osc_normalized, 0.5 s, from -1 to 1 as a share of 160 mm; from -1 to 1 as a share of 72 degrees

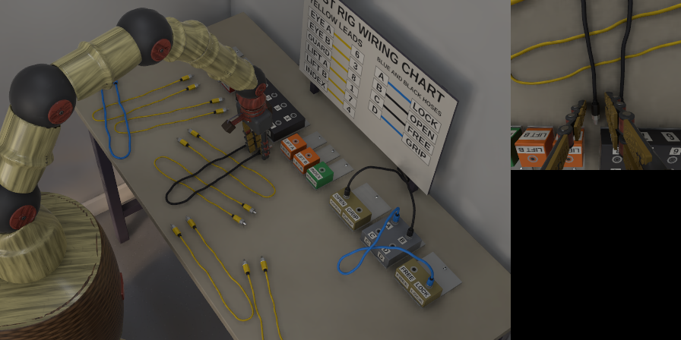R 594 385 23, 11 7 -99, -46 89 0, 33. Base. Camera 354 -866 1502, 11 62 -78, 99 -17 1

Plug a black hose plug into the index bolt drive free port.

[0.004, 0.000, -0.006, 0.001, 0.000, -0.003, 1.00, 0.000, 0.000, 0.000]
